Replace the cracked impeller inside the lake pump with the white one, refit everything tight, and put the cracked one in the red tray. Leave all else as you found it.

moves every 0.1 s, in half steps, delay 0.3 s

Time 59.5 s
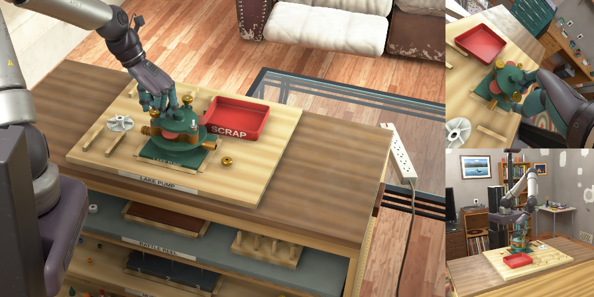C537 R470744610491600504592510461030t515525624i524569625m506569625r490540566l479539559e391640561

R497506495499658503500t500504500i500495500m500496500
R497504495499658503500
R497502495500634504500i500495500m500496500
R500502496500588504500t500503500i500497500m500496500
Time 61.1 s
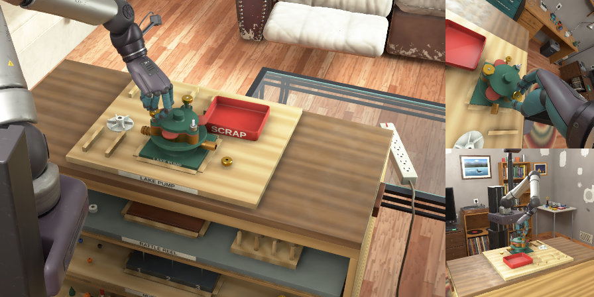C537 R470745610492600505585510449019t517530624i523563625m506564624r490540559l479539554e390646567

R499502498502374499500
R499500498502390499500m500495498r500501499l500501499
R500500496502408499500e622472462
R500500496502420499500
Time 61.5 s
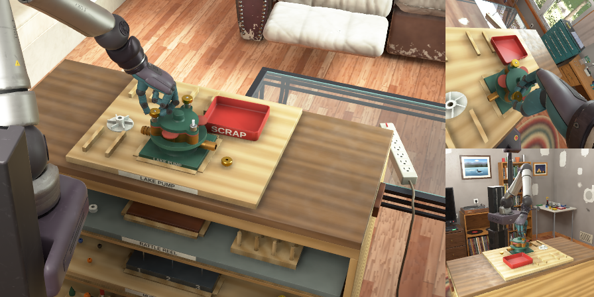C537 R470745610490599497595510528019t516530624i523563625m506564624r490541557l479540552e399632553

R500500496502428499500r499501499l500501500e613494471
R501500497502430499500
R503500496503430501500e619510470
R503500496503430501500
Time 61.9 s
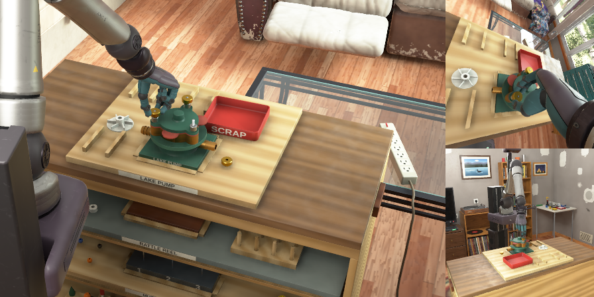C537 R470745610493599492568510572019t516530624i523563625m506565624r490542557l478541551e418624542

R503500496503428501500e613524475
R503500496501428502500
R501500497502410504500
R501500497502390504500e633558481
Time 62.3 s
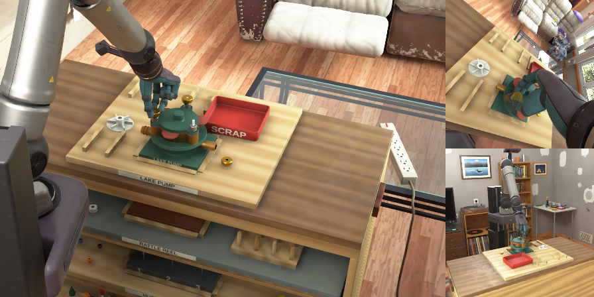C537 R470745610497599490535510593019t515530624i523563625m506565624r490543556l478542551e436623533

R501500497504368503500
R500498496504356503500
R500498496504348503500
R500498496502344504500
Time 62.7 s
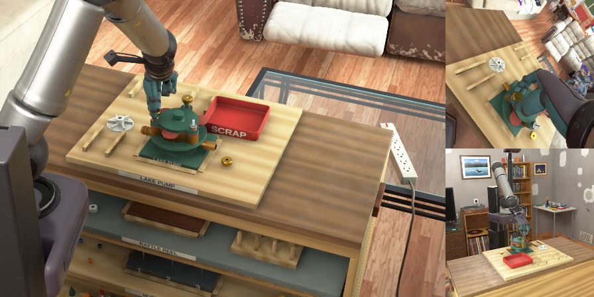C537 R469745610502599489484511598019t515530624i523563625m506565624r490543556l478542551e454627525

R500500496501344502500
R500500496501344502500
R502500495501344502500
R502500495501344502500
